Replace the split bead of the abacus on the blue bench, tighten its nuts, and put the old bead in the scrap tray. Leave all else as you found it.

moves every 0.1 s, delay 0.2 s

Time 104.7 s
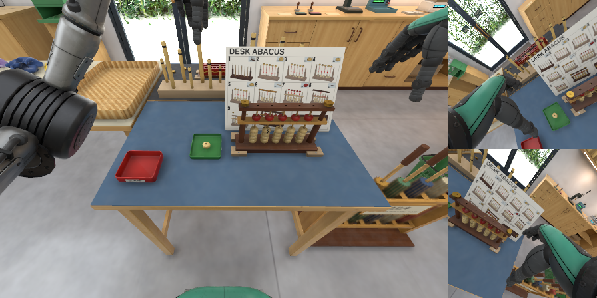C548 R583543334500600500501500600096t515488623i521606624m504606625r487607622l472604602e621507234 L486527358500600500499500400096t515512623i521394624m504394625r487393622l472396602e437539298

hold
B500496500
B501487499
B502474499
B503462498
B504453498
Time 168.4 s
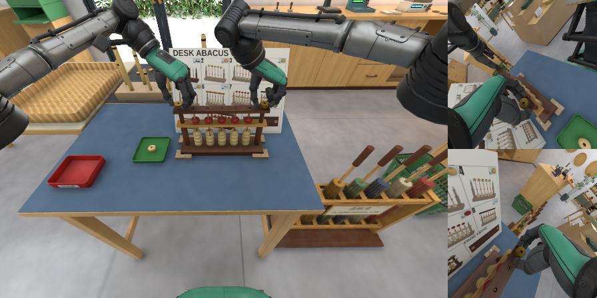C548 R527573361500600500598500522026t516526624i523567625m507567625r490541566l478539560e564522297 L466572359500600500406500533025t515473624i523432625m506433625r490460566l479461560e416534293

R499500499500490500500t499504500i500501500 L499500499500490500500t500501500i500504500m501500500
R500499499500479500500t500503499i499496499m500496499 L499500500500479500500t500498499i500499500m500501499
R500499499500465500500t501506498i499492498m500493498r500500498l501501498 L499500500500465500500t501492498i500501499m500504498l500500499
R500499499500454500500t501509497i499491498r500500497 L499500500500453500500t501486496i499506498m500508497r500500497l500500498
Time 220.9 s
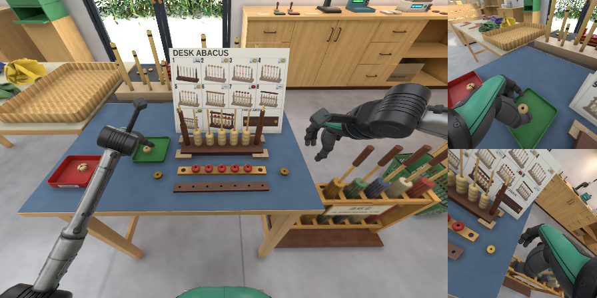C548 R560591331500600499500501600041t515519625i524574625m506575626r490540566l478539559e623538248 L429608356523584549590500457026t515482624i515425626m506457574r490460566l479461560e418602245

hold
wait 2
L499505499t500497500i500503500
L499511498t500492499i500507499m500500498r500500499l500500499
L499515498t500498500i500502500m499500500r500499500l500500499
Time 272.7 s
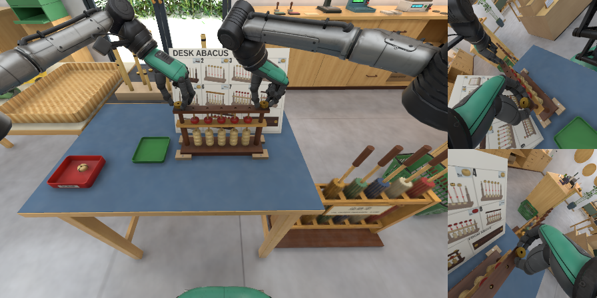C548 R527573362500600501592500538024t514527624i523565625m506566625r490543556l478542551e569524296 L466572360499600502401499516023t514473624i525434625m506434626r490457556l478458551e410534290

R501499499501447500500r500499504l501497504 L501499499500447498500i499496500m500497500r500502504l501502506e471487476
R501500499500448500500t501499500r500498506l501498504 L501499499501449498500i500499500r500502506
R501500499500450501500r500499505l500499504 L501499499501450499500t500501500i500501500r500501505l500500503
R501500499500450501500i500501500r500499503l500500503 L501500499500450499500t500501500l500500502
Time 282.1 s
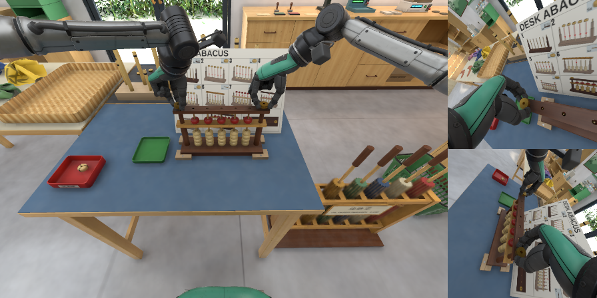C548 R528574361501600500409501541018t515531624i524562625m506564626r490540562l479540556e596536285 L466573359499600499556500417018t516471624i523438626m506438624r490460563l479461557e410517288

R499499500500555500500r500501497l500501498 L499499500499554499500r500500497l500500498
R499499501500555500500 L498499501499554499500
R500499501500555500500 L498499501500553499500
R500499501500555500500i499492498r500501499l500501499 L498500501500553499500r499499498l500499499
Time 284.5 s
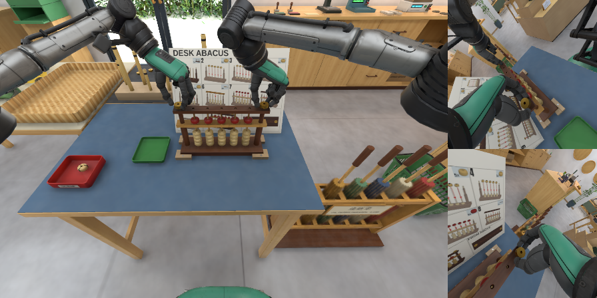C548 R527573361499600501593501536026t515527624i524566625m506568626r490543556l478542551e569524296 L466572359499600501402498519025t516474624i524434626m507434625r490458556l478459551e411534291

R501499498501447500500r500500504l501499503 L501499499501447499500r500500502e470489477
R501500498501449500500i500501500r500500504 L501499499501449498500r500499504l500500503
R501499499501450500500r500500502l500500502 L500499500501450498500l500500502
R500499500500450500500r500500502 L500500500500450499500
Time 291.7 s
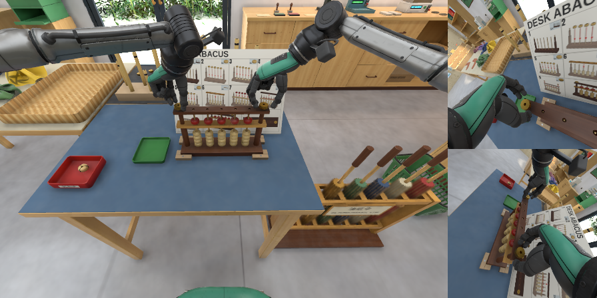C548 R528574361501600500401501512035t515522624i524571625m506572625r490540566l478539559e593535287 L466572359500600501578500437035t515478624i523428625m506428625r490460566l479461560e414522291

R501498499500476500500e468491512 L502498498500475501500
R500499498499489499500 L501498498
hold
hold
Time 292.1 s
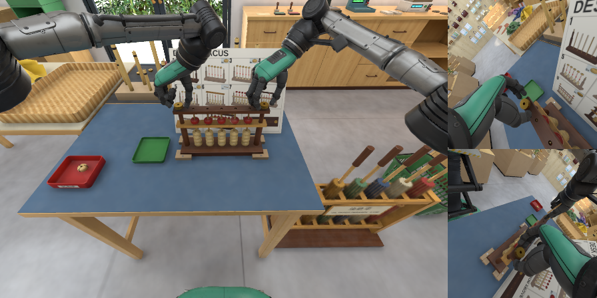C548 R528574361500600499407499464035t515522624i524571625m506572625r490540566l478539559e576535295 L466573359499600500598501482035t515478624i523428625m506428625r490460566l479461560e430518295

hold
hold
Rt500503500i500497500m500496500 Lt500497500i500504500m500503500
R500500500t500505500i500496500m500495500 L500500499t500496500i500505500m500505500
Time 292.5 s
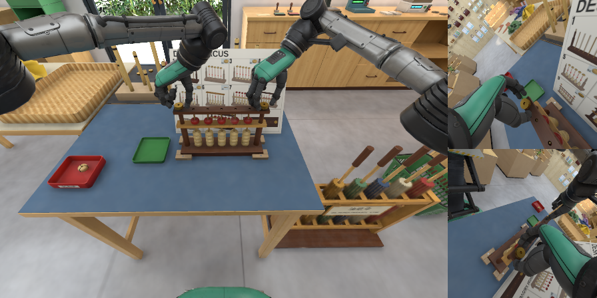C548 R528574361500600499407500464035t515522624i524571625m506572625r490540566l478539559e574534296 L466573359499600500598501482035t515478624i523428625m506428625r490460566l479461560e431519295

R500501500500501500500i500496500m500495500 L499501499t500496500i500505500
Rt500504500i500496500m500495500 L499501500500501499500t500496500i500505500m500505500
R500500500500502500500t500504500i500496500m500495500 L500500500t500496500i500505500m500505500
Rt500504500i500496500m500499500 L500500499500501500500t500496500i500505500m500505500
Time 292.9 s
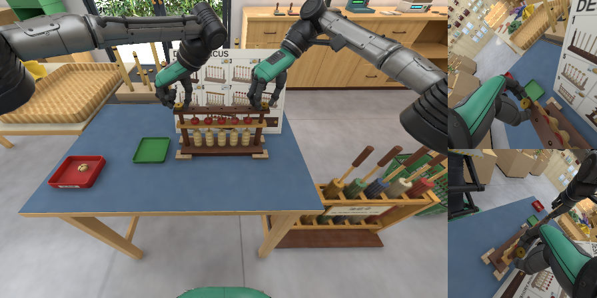C548 R528574361501600499407500464025t515526624i524567625m506567625r490540566l478539559e574534296 L466573359499600500598501481026t515474624i523433626m506433625r490460566l479461560e430519295

R501500499501504500500t500499500i500496500 L500500499500504500500t500501500i500506500m500505500
R500500499501513500500i500495500 L500500500500514500500t500496499i500502499m500502499
R500500499500525500500t500505499i499499500m500496499 L500500500500525500500t500489497i499504498m500503498r500500498l500500498
R500500500500539500500t501512497i499496498m500493497r500500498l501500498 L500500500499538500500t501482495i499506497m500505497r500500497l501500497
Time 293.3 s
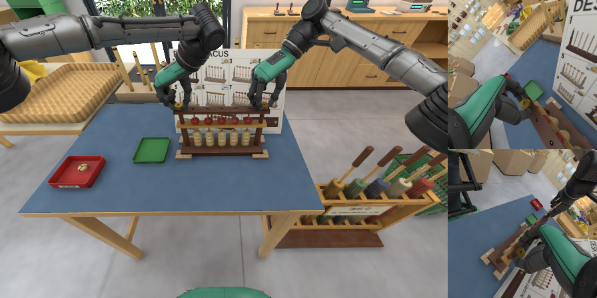C548 R528574361501600499405500469022t515528624i524563626m506566626r490540566l478539559e576534295 L466573359499600500597500476021t515474625i524438626m506438626r490460566l479461560e429519295

R500500500500549499500t502518495i498494497m499491496r500500497 L499499501499548500500t501483495i499507497m499506497
R499500499500554499500i499492497m499490496r500500497l501501497 L499499500500553499500i499508498m499507498r500500497l501499497
R499499499500555500500r500500497 L498499500500555499500r500500497
R499500499501554500500t501515496r500500497l501500498 L498499500500555499500l500500498
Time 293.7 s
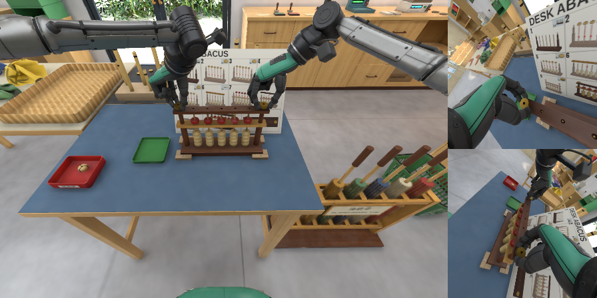C548 R528574361502600499404502527018t515531624i524562625m506565625r490540564l479539558e591536288 L466573359499600499568500427018t516471624i524438625m506438624r490460563l479461557e417517291

R500500500501554500500r500500497l500500498 L498500500500554499500t499484495r500500497l500500498
R500499500500555500500r500500497l500500498 L499500500500554499500
R500499501500555499500 L498500501499554499500i499509497r500499497l500499498
R500500501500555499500r500501497l500501498 L498500501499554499500
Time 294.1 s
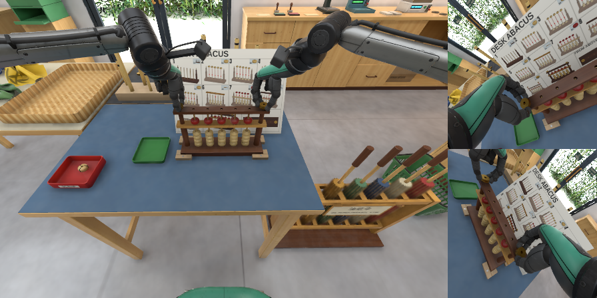C548 R527574361500600499450501586017t515531624i524562625m506565625r490540560l479540555e601531282 L466573359499600499497499400017t517471624i524437625m505439625r491460559l479460554e399521282

R500500501501555499500 L498500501500553499500
R501499501501555500500 L498499501500553499500t498485495r499499499l500499499
R500499501500554500500t501515495i498494498r500501499l500501498 L498499501500554499500
R500499501500554500500 L499500501500554499500
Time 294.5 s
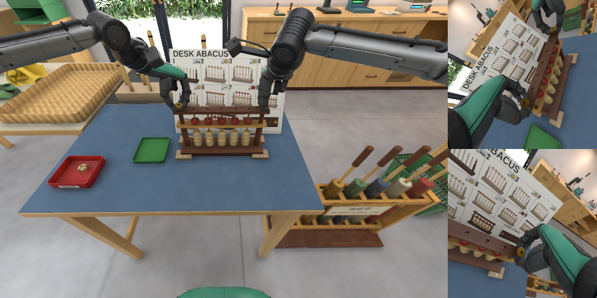C548 R527574361499600499526501597018t515530624i524561625m506564625r490541557l478541552e593527286 L466573359498600499428498431017t517470624i524437625m505438625r491459557l479459552e394528279

R500499501500554500500 L500500500500554499500t498486496i498510497m501507497r500498499
R500499500500550500500t500516495m500491497r499501499 L500499499499550499500
R500499500499540500500 L501499499499540499500
R500499500499526500500 L501499499499527500500
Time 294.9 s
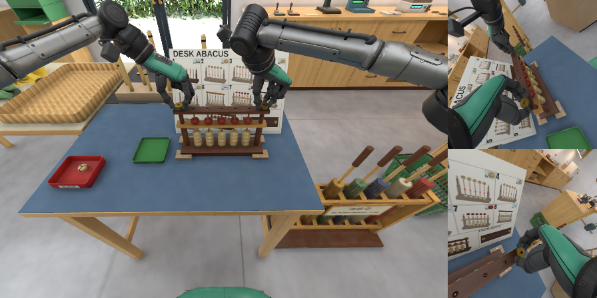C548 R527574362498600501586501551018t515530624i523561625m506564625r490542556l478542551e576528295 L466573359499600501400499501017t516470624i524437625m506438625r490457556l478458551e404534287

R500499499500512499500t501513496i499495499m500492497 L500499499500514500500
Rt501510497i500497499r500501500
hold
hold
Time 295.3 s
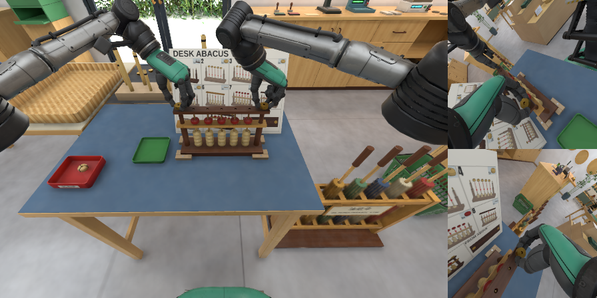C548 R527574362499600501598501521018t514530624i523562625m506565626r489543556l478542551e565530297 L466573359500600501406500533018t515471624i524438625m507438625r490457556l478458551e416535293

R499498499t501506499i499498500m500496499e500496500 L499498499t500491498i499505499m500504499
Rt500501500i499500500m500499500e501492499 L499497499500499500500t500499500i500501500m500501500
R499498499500499500500t500499500i500501500m500501500 L499497499500498500500t500501500i500499500m500499500
R499498499500497500500t500499500i500501500m500501500e503493498 L499497499500497500500t500501500i500499500m500499500
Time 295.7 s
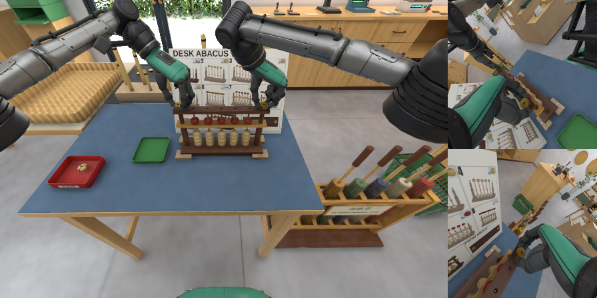C548 R527574361499600501598501521019t514530624i524562625m507565626r490543556l478542551e565529297 L466572359500600501406500533019t515471624i524437626m507437626r490457556l478458551e416535293

R499498499500488500500t500498500i500502500m500502500e511486495 L499498499500488500500t500502499i500498499m500498499
R500498499500476500500t500497500i500502500m500502500 L499500499500476500500t500503499i500498499m500498499
R500500499500461500500t500494500i500507500m500506499r500498503l500499501e535489489 L498501499500461500500t500506500i499492499m500492499r500501502l500501502e460499479
R500500499501450500500t501495500m500504499r500499503l501498505 L499500500500450499500t500504501i499492500m499492500r500502506l500501503
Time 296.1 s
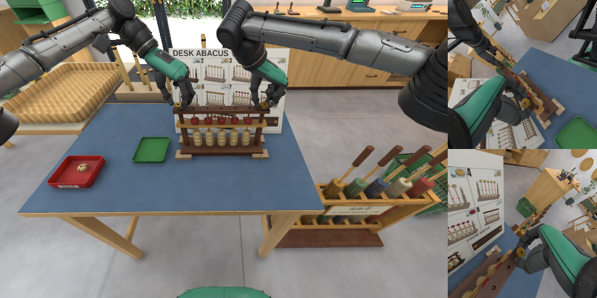C548 R527573361499600501594501533024t514528624i524564625m507568626r490543556l478542551e567525297 L466572359500600501402499521023t515473624i525435625m507434625r490457556l478458551e413535292

R501499498501447500500r500498506l500499504 L500499500500446499500i499495501r500501504l501503504
R501499498501447500500i500502500r500499504l500500504 L501498499500447499500m500499500r500503504l501501505
R501499499501448500500l501499504 L501498500501449499500i500501500m500501500r500502504e481483482
R501500499501450500500r500500502l501499504 L501499500501450499500l500500503
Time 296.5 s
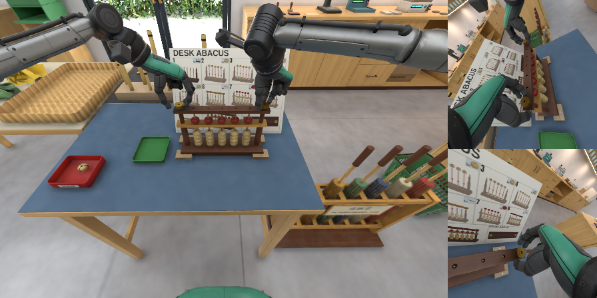C548 R527573361499600500552500586034t515522624i524571625m507572625r490541561l478540555e583522291 L465572359499600500412499453036t515478624i524427625m506426625r490458561l479461555e398533283

R500500499501450500500r500500502 L501500500500450499500m500501500r500500502
R501500500500449501500r500500502 L501500499500449500500r500500502l500500501
R501499500500448501500r500500502 L501500500500449501500e517485512
R502499501501449501500 L501500500500449501500r500499501
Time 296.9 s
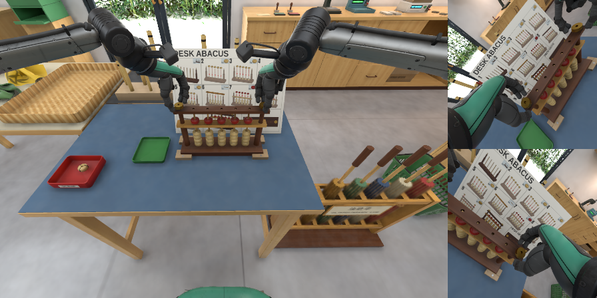C548 R527574361500600500481500598035t515522624i524572625m507572625r490541564l479539559e597526284 L465572359500600499465500406035t515478624i524428625m506428625r490460564l478461559e393527278

R501499501501450501500 L501499500500449501500
R501500501500450501500 L501499500500449501500
R501500501500448501500e478511517 L501499500500448501500e543493523
R501500501500446501500 L501500500499446502500
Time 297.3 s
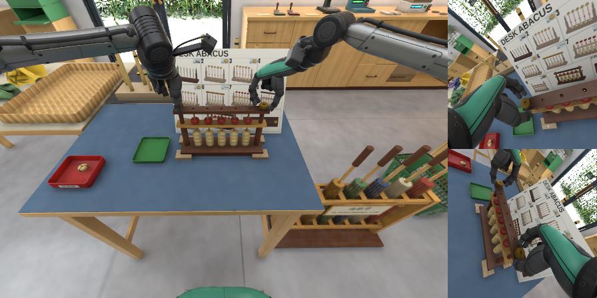C548 R527573361500600501421500561035t515522624i524572625m507572625r490541565l479539559e600532282 L466572359501600500536500407035t515478624i524428625m506428625r490460566l478461559e402523285

R501499501500445501500 L501500499499445502500e552497520
R500500500500452500500 L502500498499452501500e547494514
R500500500500463500500 L501499498500463501500e538490508
R500499499500479499500 L500498498500479501500
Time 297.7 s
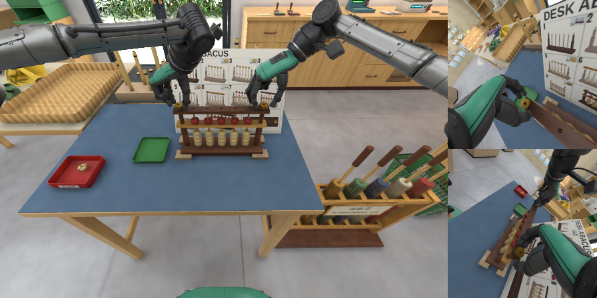C548 R528574361499600500401499489035t515522624i524572625m507572625r490541565l479539559e587536290 L466573359500600500591500457035t515478624i524428625m506428625r490460566l478461559e420521293

R500499498500492499500
L501499499499498500500
hold
hold
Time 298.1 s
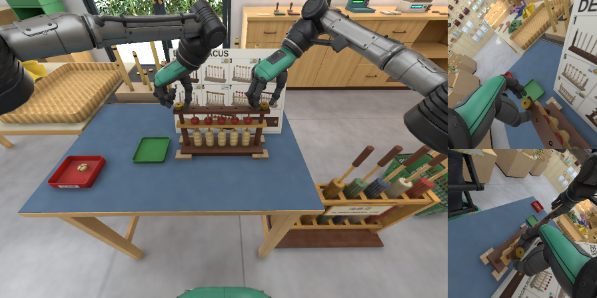C548 R528574361499600501407500464035t515522624i524572625m507572625r490541565l479539559e576535295 L466572359499600500598501482035t515478624i524428625m506428625r490460566l478461559e430519295

hold
R500500500
hold
Rt500501500i500499500m500498500 Lt500498500i500501500m500501500
Rt500505500i500495500m500495500 L499500500500501500500t500495500i500504500m500504500
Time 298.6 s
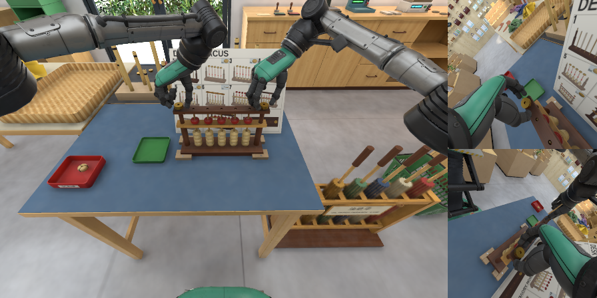C548 R528574361500600500407500464035t515522624i524572625m507572625r490541565l479539559e575534295 L466572359500600499599500483035t515478624i524428625m506428625r490460566l478461559e431519296

R500501500 L499501501t500495500i500504500m500504500
R500501500500501500500t500504500i500495500m500495500 L499501501500501500500t500495500i500504500m500504500
Rt500504500i500495500m500495500 L500501501500501500500t500496500i500504500m500504500
R501500499500501500500t500504500i500495500m500495500 L500500500500501500500t500501500i500504500m500504500
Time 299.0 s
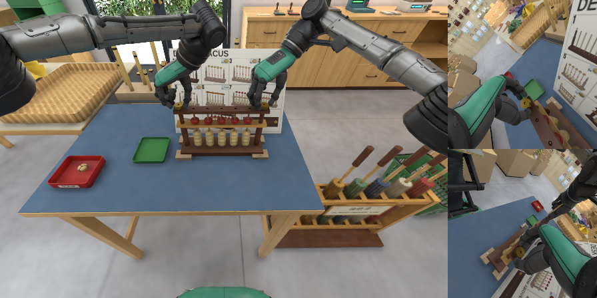C548 R528574361500600500407500464026t515526624i524567625m507567625r490541565l479539559e575535295 L466573359500600499598500482026t515473624i524432625m506432625r490460566l478461559e430519295

R500500499500502500500t500504500i500495500m499500500 L500500500500502500500t500501500i500504500m500505500
R500500500500510500500t500504499i499498499m500497499 L499500500500510500500i500505500m500505500
R500500500500521500500t501510497i499496498m500494497r500500498l500500498 L500499500500521500500t500499500i500501500m500499500
R500500499500535500500t502515495i499494498m500493497r500500497l501500497 L500499500500535500500t501492498i500501499m500501499
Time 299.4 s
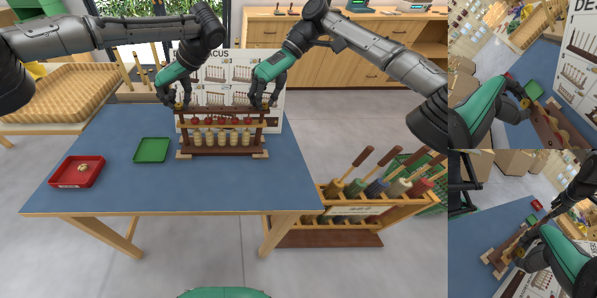C548 R528574361500600500406500467021t515528625i524563626m506565626r490541565l479539559e576535295 L466573359500600499598500479022t515474625i524436625m506436625r490460566l478461559e430519295

R499499499500547500500t502512497 L500499500500547499500t501485496i499504498m500504498r500500497l500500498
R499499499499553500500t502513496r500500497l501501497 L499500499500553499500t501482495i499507498m499508497l501500497
R499499499499554500500t502515495i498492497m499492497r500500497 L498500499500554499500i499507498r500500497
R498500499500554500500l500500498 L498500500500554499500m500508497r500500497l501499498
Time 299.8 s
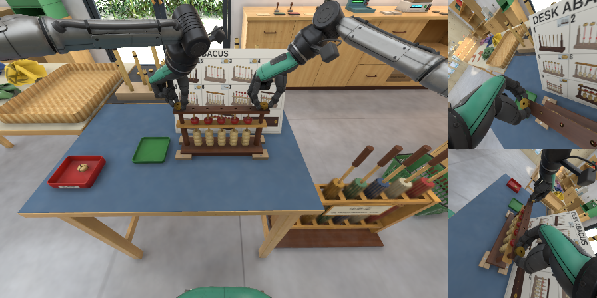C548 R528574361501600500402501521019t515530624i524563625m506564625r490541563l479539556e590536289 L466573359500600499572500431019t516471624i524438625m506437625r490460564l478461558e418518292

R498500499501555500500r500501497l500500498 L498500500500554499500t499484495i499508498r500500497l501499498
R498499500500555500500i499493498l500500498 L497500500500554499500r500500497l500500498
R498499500500554500500r500501497l500501498 L497499500500554499500r500500497l500500498
R498499501500554499500 L498500501500554499500
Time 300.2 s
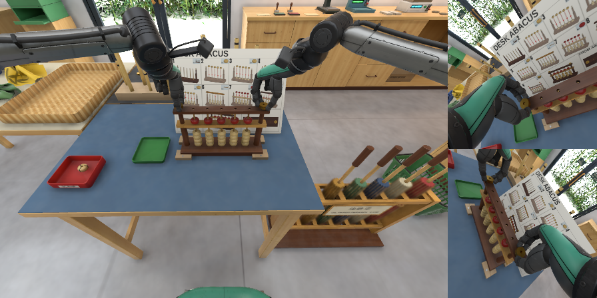C548 R527574361500600499445501584018t515530624i524563625m505564625r490541559l479540553e601533281 L466573359499600499503499400018t516471624i524438625m506437625r490460560l479460555e400521283

R498499501500555499500 L498500501500554499500r500499498l500499498
R499499501500555499500r500501499l500501499 L498500501500554500500
R499499501500555499500 L498500501500554500500
R499499501500555499500 L498500501500554499500t498485495r499499499l500499499
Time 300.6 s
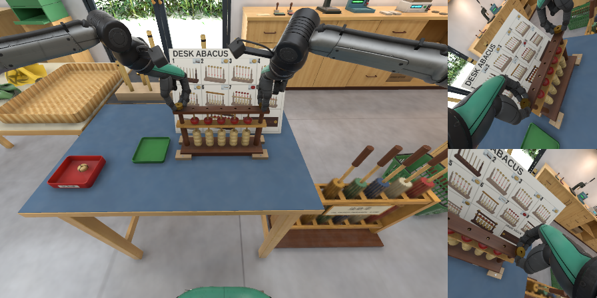C548 R527574361498600499519501598018t515530624i524563625m505564625r490542557l478541552e595529286 L466573359498600500432498427018t516470624i524438625m506437625r491459558l479459553e393528279

R499499501499555499500 L499500500499555499500
R499499501499553500500 L500499500499553499500
R499499501499544499500 L500499499499543499500r500499499
R499499500499532499500 L500500499499531500500
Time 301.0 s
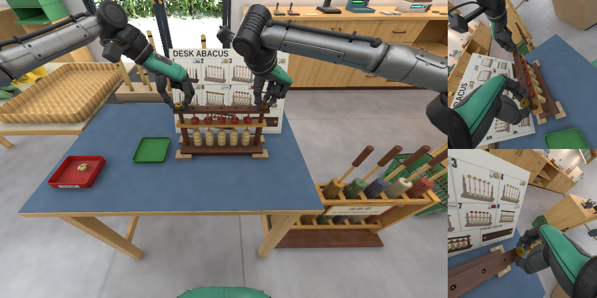C548 R527574361498600501583502556018t515530624i524563625m505564625r490542556l478542551e578529294 L466573359498600501400499496018t515470624i524438625m506437625r490458557l478458551e402534286

R499499499500517499500 L500499498499517500500
hold
L500499499500501500500
R499499499499500500500
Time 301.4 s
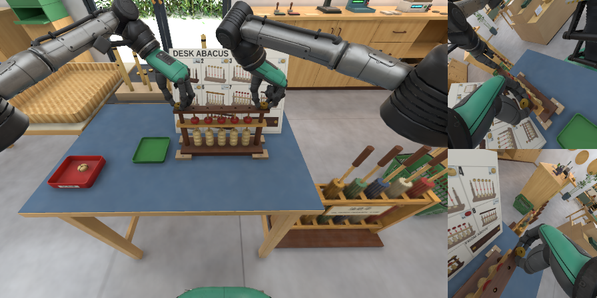C548 R527574362498600502598501521018t515531624i524563625m505564625r490542556l478542551e565531297 L466573359500600501406500533018t514470624i524439625m506437625r490458556l478458551e416535293

hold
Lt502485496r500499500
Rt502510497i499494498m500495498e501495499 Lt501489497i499505498m500506497
R499498499t500503500i500498500m500498500 L500498500t500497499i500501499m500502499r500500499
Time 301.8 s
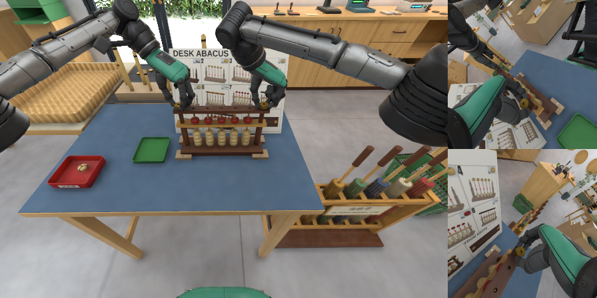C548 R527574362499600501598501521018t515531624i524563625m505564625r490542556l478542551e565531298 L466573359500600501406500533018t514471624i524439625m506437625r490458556l478458551e416535293

R500497499500499500500t500499500i500501500m500501500e501492499 L500497500500499500500t499500500i500499500m500499500r500501500
R500497500t500499500i500501500m500501500e500491499 Lt500501500i500499500m500499500
R500497500500496500500t500498500i500502500m500502500e503491498 L499498499500496500500t500502500i500498500m500498500
R500499499500487500500t500498500i500502500e512488496 L499500499500487500500t500502500i500498500m500497500
